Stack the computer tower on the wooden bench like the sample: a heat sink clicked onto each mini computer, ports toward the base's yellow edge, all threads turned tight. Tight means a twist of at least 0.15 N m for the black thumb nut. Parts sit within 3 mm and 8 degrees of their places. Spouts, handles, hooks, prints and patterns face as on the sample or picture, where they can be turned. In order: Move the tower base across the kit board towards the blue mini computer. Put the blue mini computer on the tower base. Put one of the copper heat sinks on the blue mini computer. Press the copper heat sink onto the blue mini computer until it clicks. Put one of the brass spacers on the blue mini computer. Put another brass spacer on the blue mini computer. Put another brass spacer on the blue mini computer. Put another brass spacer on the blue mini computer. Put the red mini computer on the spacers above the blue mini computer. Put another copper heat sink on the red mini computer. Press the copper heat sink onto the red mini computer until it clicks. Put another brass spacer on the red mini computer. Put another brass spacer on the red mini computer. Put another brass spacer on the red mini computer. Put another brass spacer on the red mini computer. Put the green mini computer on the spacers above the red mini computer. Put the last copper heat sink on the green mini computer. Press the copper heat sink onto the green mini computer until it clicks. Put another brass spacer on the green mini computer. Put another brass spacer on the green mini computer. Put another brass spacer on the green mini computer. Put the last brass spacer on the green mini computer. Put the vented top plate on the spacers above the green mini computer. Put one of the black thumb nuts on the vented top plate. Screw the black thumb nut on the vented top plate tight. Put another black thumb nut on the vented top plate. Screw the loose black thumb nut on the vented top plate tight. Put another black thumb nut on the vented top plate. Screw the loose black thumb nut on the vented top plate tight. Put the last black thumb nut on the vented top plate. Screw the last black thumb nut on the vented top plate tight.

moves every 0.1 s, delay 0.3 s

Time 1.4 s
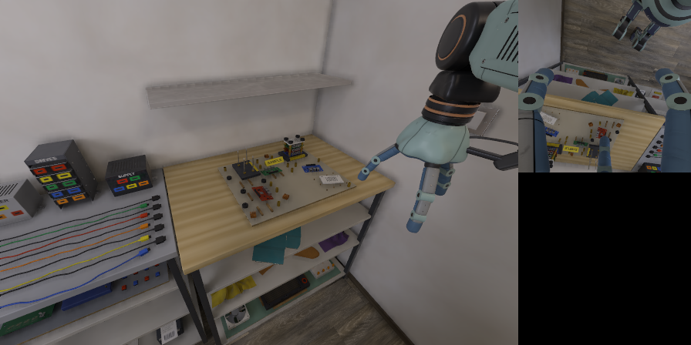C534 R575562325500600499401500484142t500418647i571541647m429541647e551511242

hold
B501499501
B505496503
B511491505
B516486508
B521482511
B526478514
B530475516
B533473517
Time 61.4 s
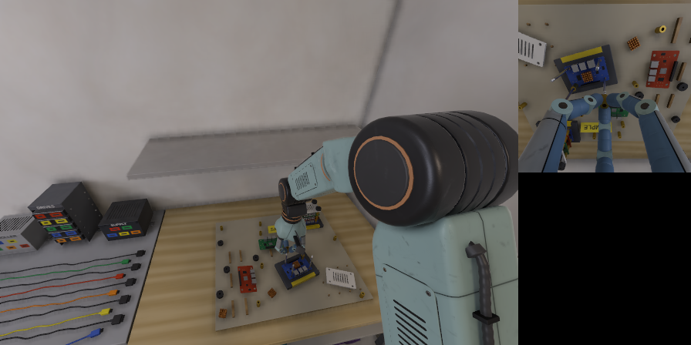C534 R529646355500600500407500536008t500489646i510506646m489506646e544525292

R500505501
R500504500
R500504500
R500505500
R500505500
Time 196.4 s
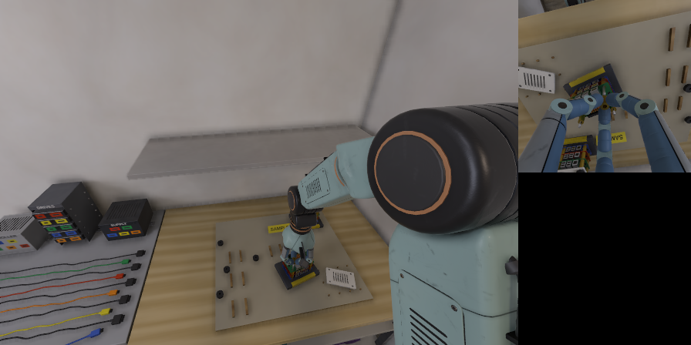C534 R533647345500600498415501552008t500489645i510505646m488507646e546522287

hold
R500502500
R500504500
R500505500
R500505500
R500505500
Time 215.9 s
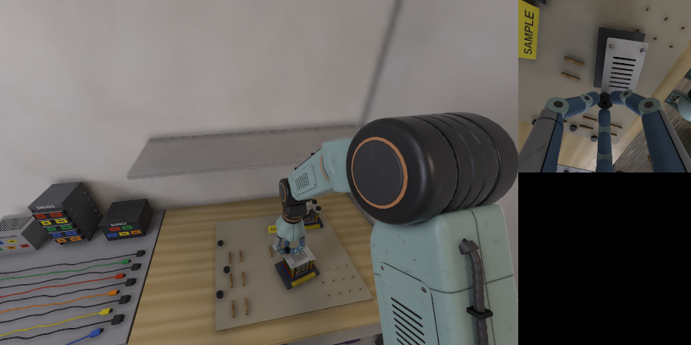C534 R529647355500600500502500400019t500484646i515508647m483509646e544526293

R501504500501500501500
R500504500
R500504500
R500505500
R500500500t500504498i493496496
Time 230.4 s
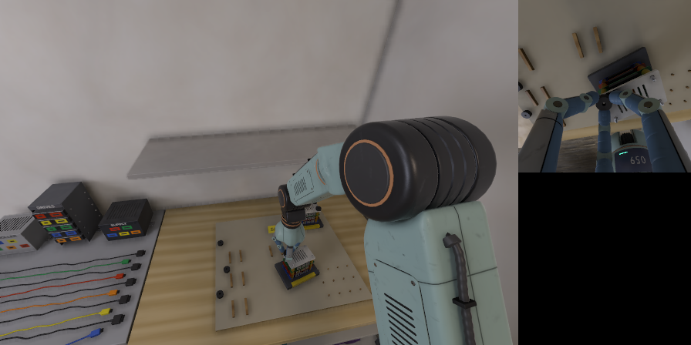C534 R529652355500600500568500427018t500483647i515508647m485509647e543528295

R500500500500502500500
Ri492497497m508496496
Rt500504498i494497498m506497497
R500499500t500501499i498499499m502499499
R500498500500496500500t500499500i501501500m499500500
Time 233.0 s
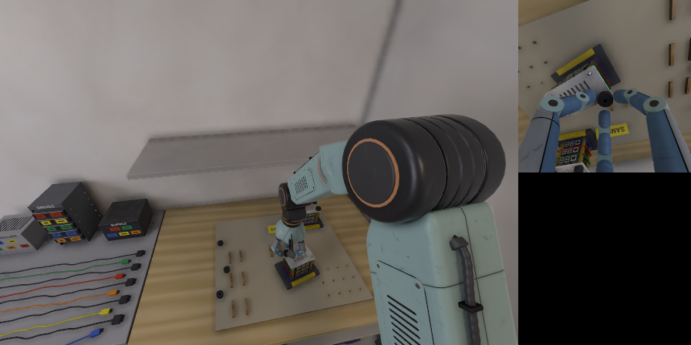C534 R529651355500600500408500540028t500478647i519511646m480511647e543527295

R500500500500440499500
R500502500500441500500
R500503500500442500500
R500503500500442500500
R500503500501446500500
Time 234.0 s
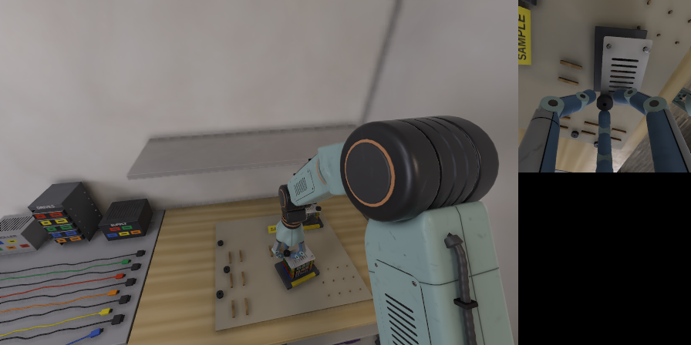C534 R529652355500600500500500400028t500478647i519511646m480511647e543528296

R500500500500525500500
R500501499500547500500t500505500i496498500
R500501499500557500500t500505500i496497500m500499500
R500500500500560500500t500501499i499500499m501498499
R500500500500559500500t500504498i496498498m506496497
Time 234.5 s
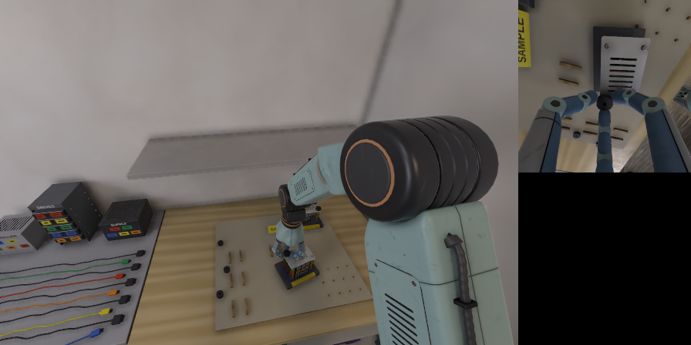C534 R529652355500600500475500403021t500482647i516510646m484510647e543527295

R500501500500559501500t500506497i493496497m509494496
R500500500500559501500i493496497m507494497
R500500500499558500500i493497497
R500500500500559500500
R501500501500559501500
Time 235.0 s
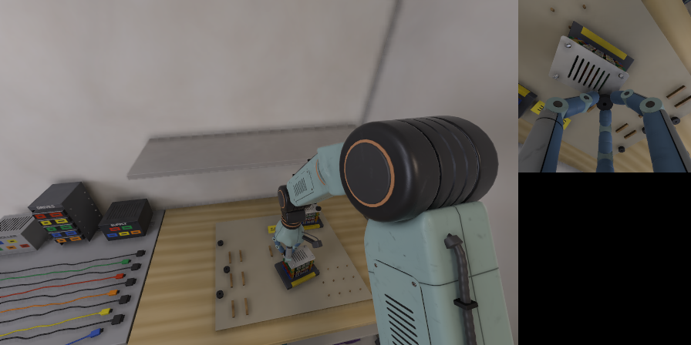C534 R529652355500600501402500481019t500483647i515508646m486510646e543527295

R501500500500558501500
R500500500500560500500
R500500500500560500500
R501500501500559501500
R501500501500559501500
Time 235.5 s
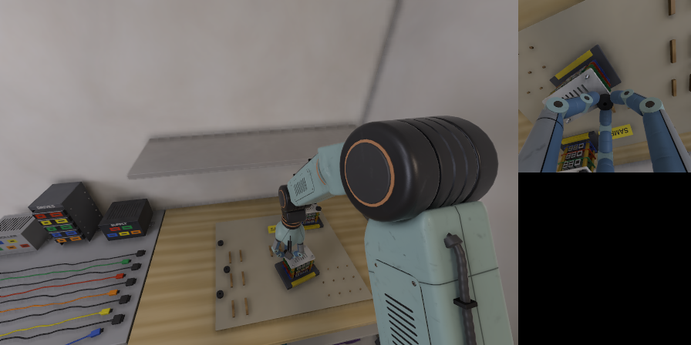C534 R529652355500600500440500580018t500483647i516508646m486510647e543527295

R501500500500560501500
R501500500500560500500i492499497m505494497
R501500500500559500500
R501500500500558501500
R501500500500559501500
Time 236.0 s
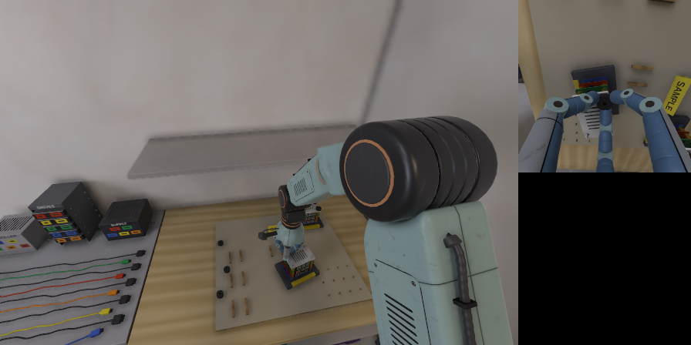C534 R529652355500600500547500588018t500483647i516508646m486510647e543528296

R501500500500560500500
R500500500500559500500
R500500500500558500500
R501500500500558501500
R500500499500559501500
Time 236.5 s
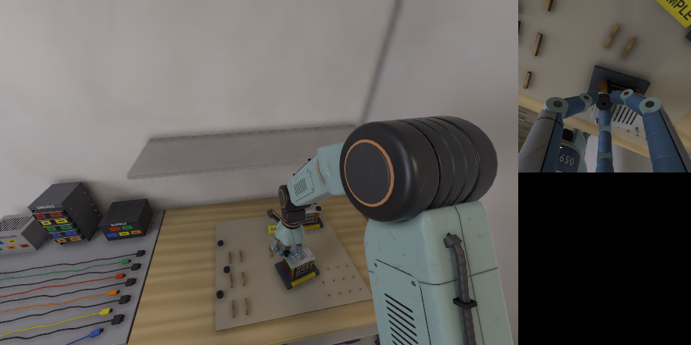C534 R529652355500600500600500496018t500482647i515508646m485509647e543528296

R500500499500555500500
R500500500500535500500
R500500500500511500500
Rt500505498i495499498m506496497
Rt500504498i496499498m505497497
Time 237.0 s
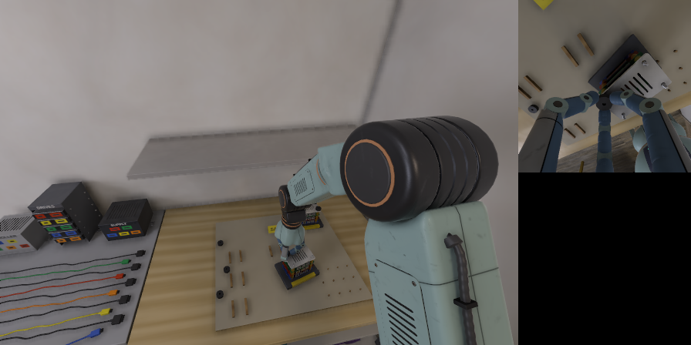C534 R529652355500600500552500414018t500482647i514509646m485509647e543528295

Rm505497498
hold
R500499499
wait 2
Rt500504499i497499499m504497498
R500498499500496500500t500501500i499500500m501499500
R500497499500475500500t500499500i501501500m499501500
R500496500500453500500t500497500i503502500m497502500
R500496500500443499500t500497499
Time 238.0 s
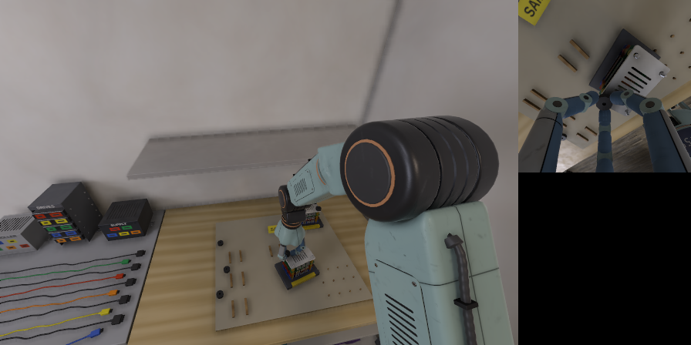C534 R529652355500600500543500410019t500482647i515509646m485509647e543527295

R500498500500442499500
R500499500500440500500m498501500
R500500500500441500500i501500500
R500500500500440500500
R500500500500441500500
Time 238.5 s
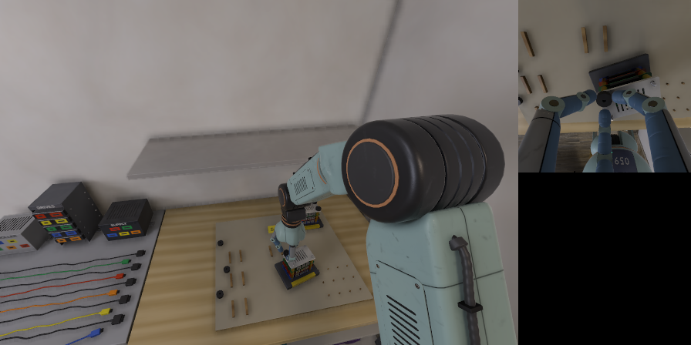C534 R529651355500600500598500480027t500478647i518511646m482511647e543527295

R500500500500441500500
R500500500500440499500
R500500500500442499500
R500500500500441500500
R500500500500441500500
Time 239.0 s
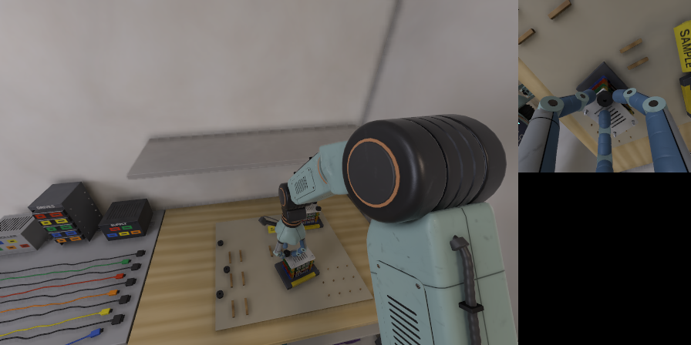C534 R529651355500600500560500580028t500478647i519511647m481511647e543527294

R500500500500441500500
R500500500500440500500
R500500500500441499500
R500500500500440499500
R500500500500441500500
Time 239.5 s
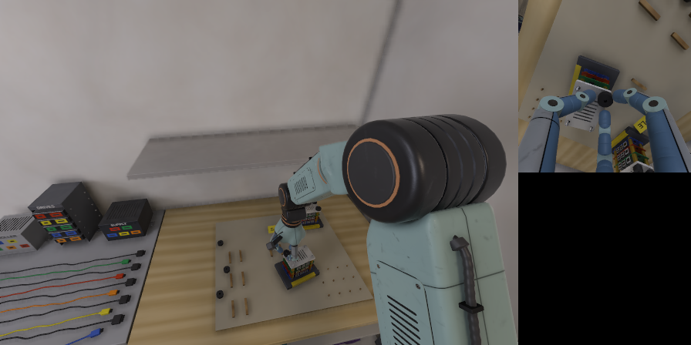C534 R529651355500600500454500589028t500478647i519511647m481511647e543527295

R500500500500440500500
R500500500500441500500
R500500500500441499500
R500501500501442499500
R500502500500440500500
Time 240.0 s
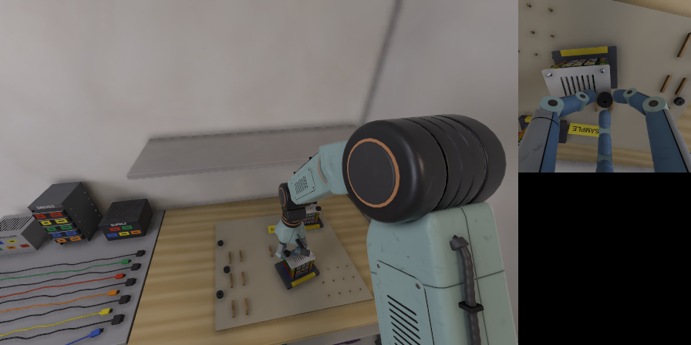C534 R529651355500600500400500496028t500478647i519511647m481511647e543527295

R500502500500441500500
R500503500500442500500
R500503500500445500500
R500502500501465500500
R500501500501488500500
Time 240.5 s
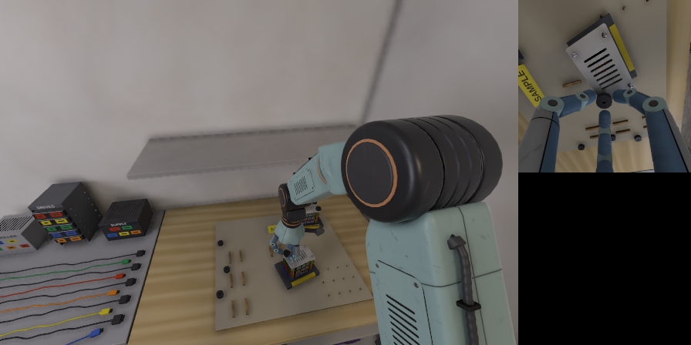C534 R529651355500600500460500409028t500478647i519511647m481511647e543527295

R500500500
hold
R500500500500505500500t500505500i496498500m505497500
R501500500500525500500
R501500500500547500500t500505500i496498500m505497499
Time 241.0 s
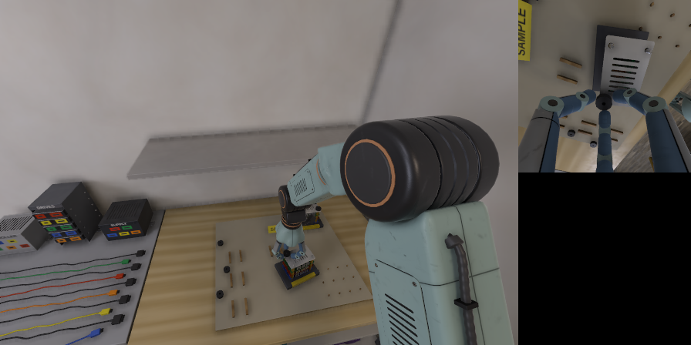C534 R529652355500600500501500400028t500478647i519511647m481511647e543527295

R500500500500558500500t500499500i496498500m501499499
R500500500500559501500t500499500i496498500
R500500501500560501500t500504499i496498498m505496498
R500500501499559500500t500507497i493496496m509494496
R500500501499559500500
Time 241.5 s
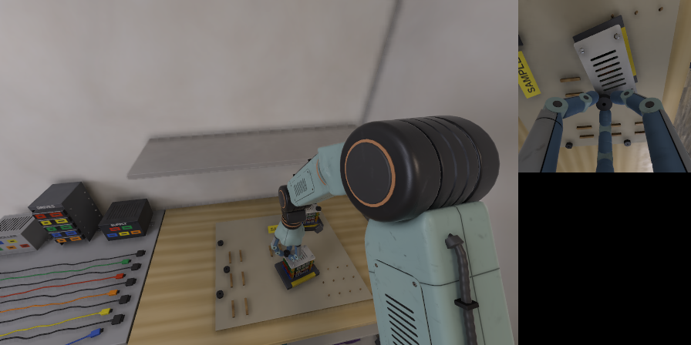C534 R530652355500600501445501417021t500482647i515509647m484510647e543527295

R501500501500559501500t500505498
R501500501501558501500m507493496
R501500501500560500500i492497496
R501500501500560500500
R501500501500559500500
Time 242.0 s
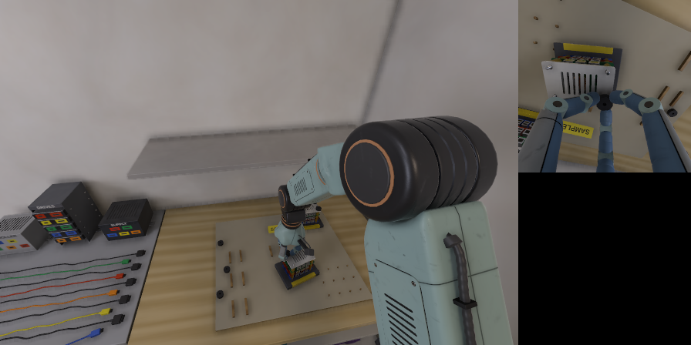C534 R530652355500600500403500524018t500484646i516508647m486511647e543527295

R501499500500559501500
R501500500500558501500
R502500500500558500500
R501499500500559500500i491498497m505493497
R501500500500560501500
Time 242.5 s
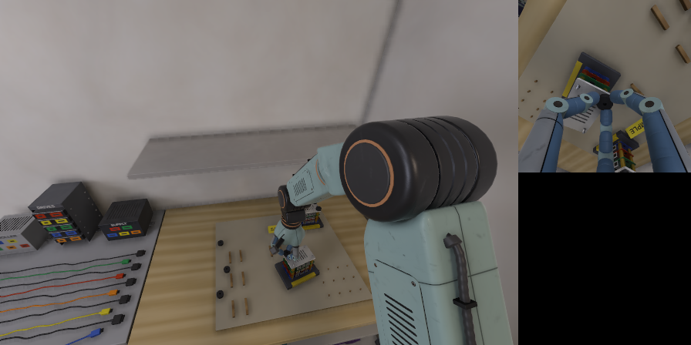C534 R529652355500600500471500596018t500483646i516508647m486511647e543527295

R502500500500559501500
R502499500500559500500
R501500499500560500500
R501500499500559501500
R501499499500559501500
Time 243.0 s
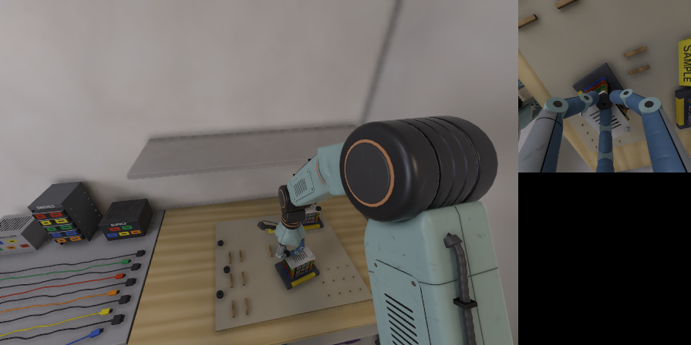C534 R529652355500600500573500569018t500483647i516508647m486510647e543528296

R501500499499558500500
R500500499499559500500
R500499499500559500500
R500499500500555500500
R500500500500534500500
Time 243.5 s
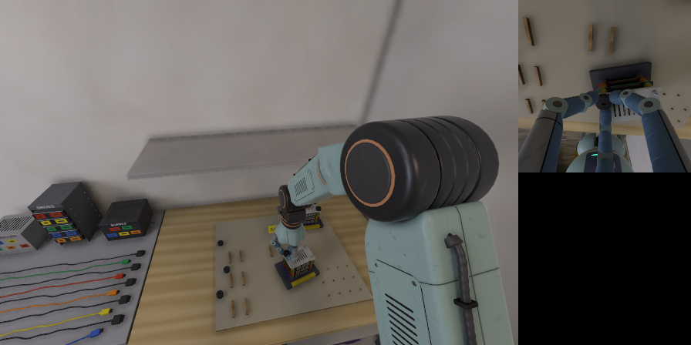C534 R530652355500600500588500453018t500482647i515507647m486510647e543528296

R500500500500511500500i493500497m505495497
Rt501504498i494500498m504495498
Rt501505498
Rt500504498i495499498m504496498
R500499500t500501499i498500499m502499499
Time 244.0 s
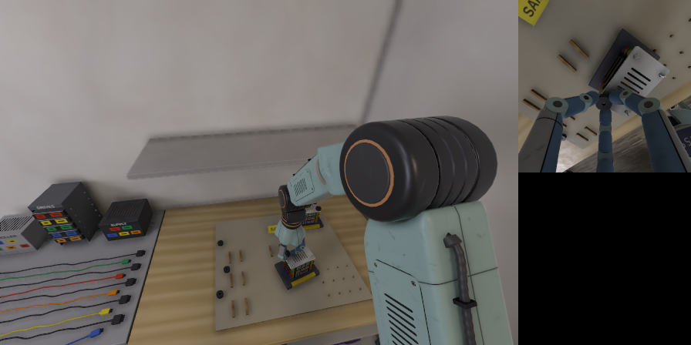C534 R530652355500600500543500410019t500482647i515508647m486510647e543528296

R500498500500496500500t500499500i501500500m499500500
R500497500500475500500t500497500i503502500m497501500
R500497500500453500500t500496500i503502500m496502500
R500497500500444500500
R500498500500441500500i502502500m498501500
R500499500501440500500m499499500
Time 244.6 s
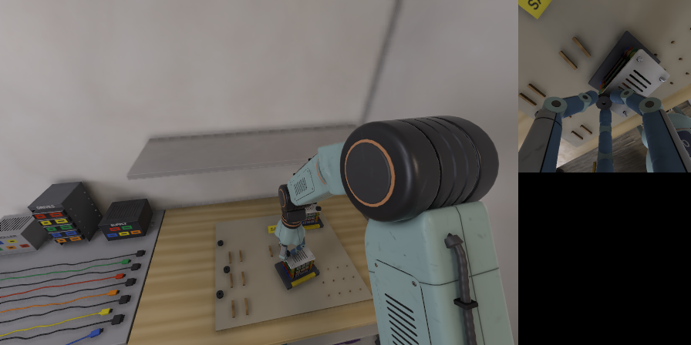C534 R530652355500600500565500424023t500480647i517509647m483511647e543527295

R500500500501441500500m500499499
R500500500500442499500
R500500500500441499500
R500500500500440500500
R500500500500441500500
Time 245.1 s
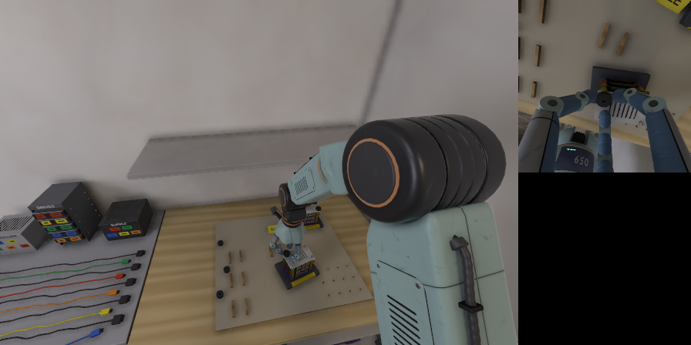C534 R530651355500600501597500524028t500478647i519511647m481511647e543527295

R500500500500441499500
R500500500500441499500
R500500500500440500500
R500500500500442500500
R500500500500441499500
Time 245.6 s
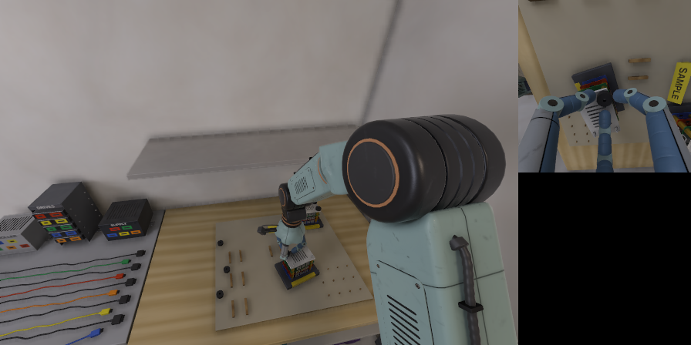C534 R529651355500600500519499598028t500478647i519511647m481511646e543527295

R500500500500441499500
R500500500500442500500
R500500500500441500500
R500500500500440499500
R500500500500441499500
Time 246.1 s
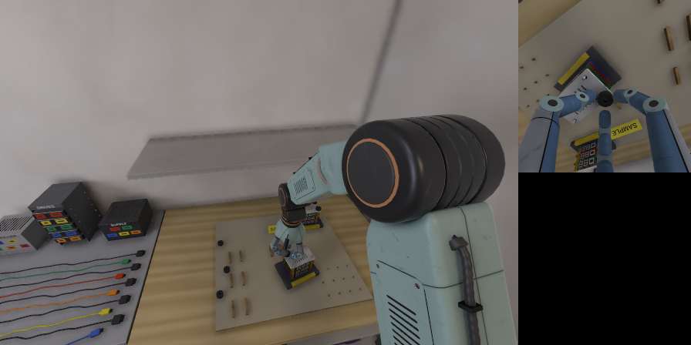C534 R530651355500600500420500560028t500478647i519511647m481511646e543527295

R500500500500442500500
R500500500500441500500
R500502500500442499500
R500503500501442499500
R500503500500440500500
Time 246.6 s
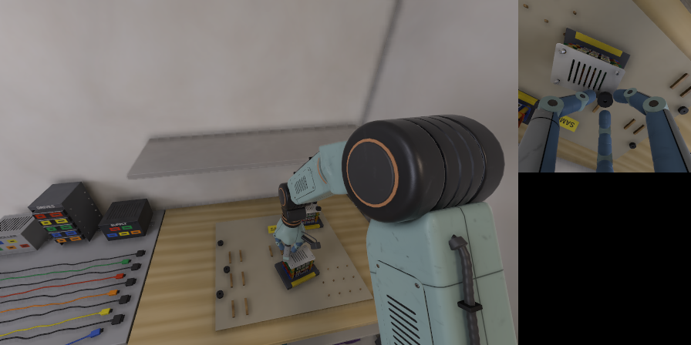C534 R530651355500600500412500453028t500478647i519511647m481511646e543527295

R500503500500445500500
R500502500500467500500
R500500500500488500500
hold
hold
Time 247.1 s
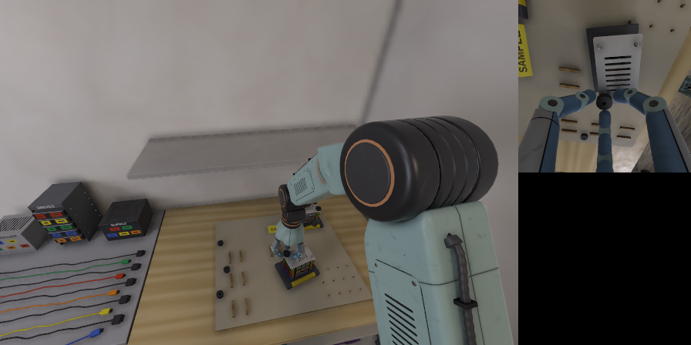C534 R529652355500600500496500400028t500478647i519511647m481511646e543528296

R500501500500525500500t500505500i495497500m504497500
R500501500500550500500
R500501500500559500500t500505500i495497500
R500500500500559500500t500505500i495497500m499500500
R500500500500559500500t500501499i497499499m501497499
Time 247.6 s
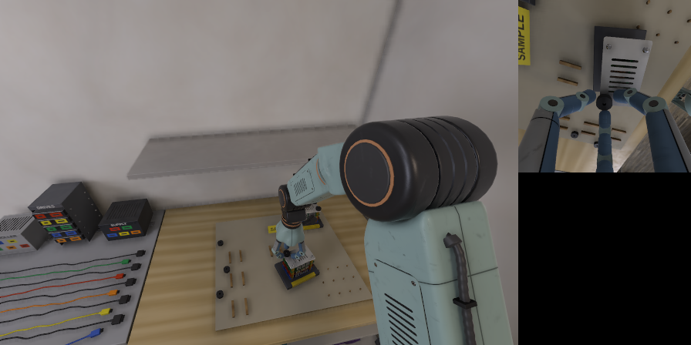C534 R530652355500600500486500401027t500479647i519511647m482511646e543528296

R501500500500560501500t500504497i493497496m505494497
R500501500500558501500t500505497i490498495m508495497
R500500501500559500500m507494497
R500500501500558500500i490501497
R500500501500559500500m505492497
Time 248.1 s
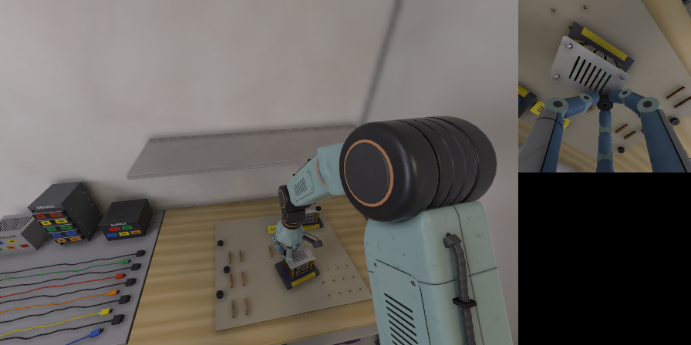C534 R530653355500600500402500481018t500484646i516506647m484511647e543528296

R500500501500559501500i489502496
R500500501500560501500i489503496
R501500501500560500500
R501500501500559500500
R501499501500560501500
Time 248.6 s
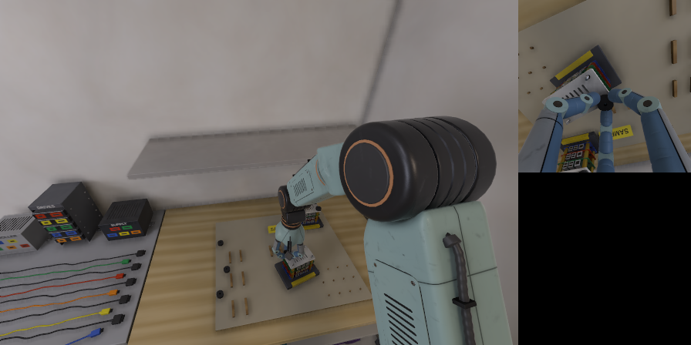C534 R529653355500600500440500580018t500484646i516505647m486511646e543528296

R501500501500557501500m504491496
R502500501500544500500
R502499501500527500500m503490497
R500500500500496500500
hold
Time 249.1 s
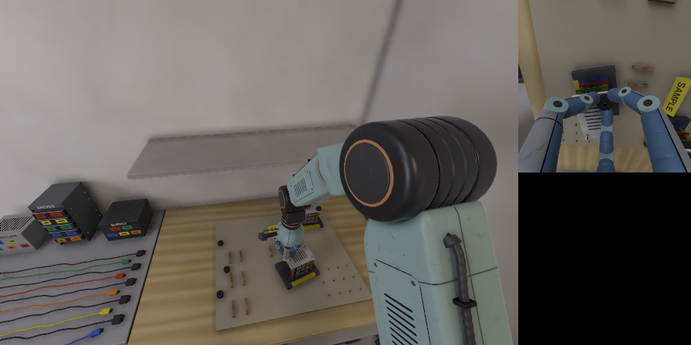C534 R529653355500600500542500591018t500484646i517503646m487512646e543528296

hold
hold
hold
R501500500500512500500
R501500500500523500500t501508496i481504493m507487494
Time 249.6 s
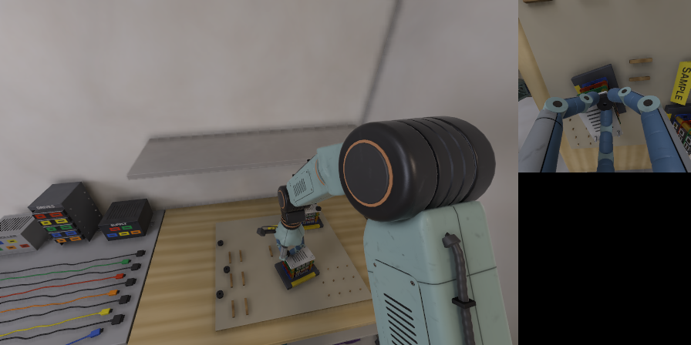C534 R529653355500600500544500590018t500483646i517504646m486511646e543528296

R501500500500526500500t501514494i475500489m513482490
R501500500500526500500t501515493i473500487m514481488
R501500500500527500500t501515493i473500487
R501500500500527500500t501515492i473502487m513480488
R501500500500527500500t501514493m512478489
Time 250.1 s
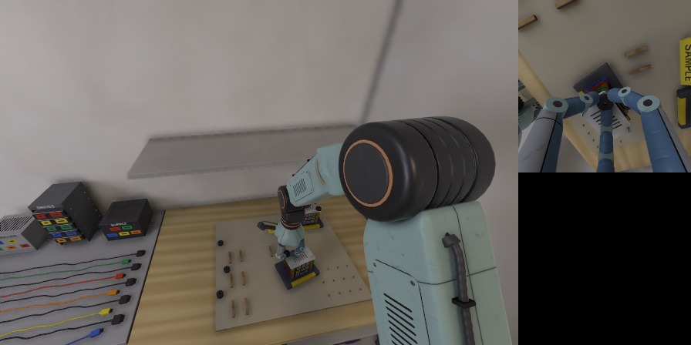C534 R529653355500600500573500569017t500484646i516503646m487512646e543528296

R501499500500527500500t501514493i473506488
R502499499500527500500t501514493m511476488
R502500499500527501500t501514493
R500500500500499500500t501514493m511475488
Rt501514493
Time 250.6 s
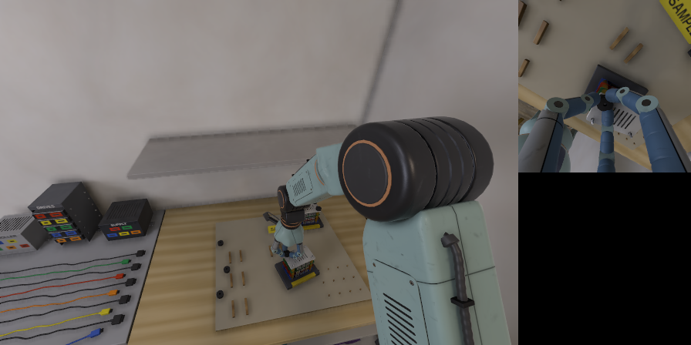C534 R529653355500600500597500526016t500485646i515501645m488513646e543528296

Rt501514493
Rt501514493m513476487
Rt502514493
Rt501512494i477501489m515480488
Rt501506498i491499497m506490496
R501499499t500499500i500501500m499500500
Rt500498500i502502500m497501500
Rt500497499i502504499m496501500
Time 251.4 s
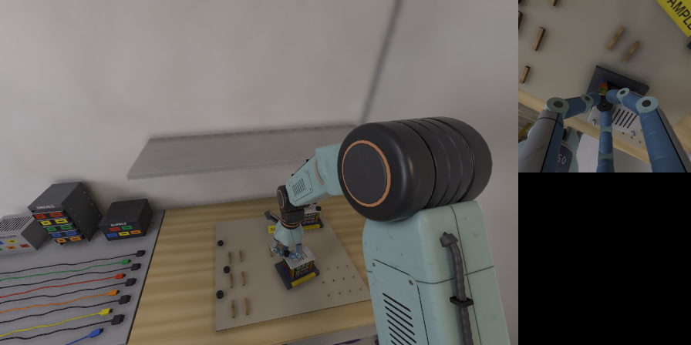C534 R529653355500600500596500527016t500485646i515502645m486512646e542528296

hold
Ri500502500m499500500
R500499500t500498500i503502500m498500500
R499492500500499500500t500495501i505506501m496501500
R498482499500497500500t500494501i504506501m496501500
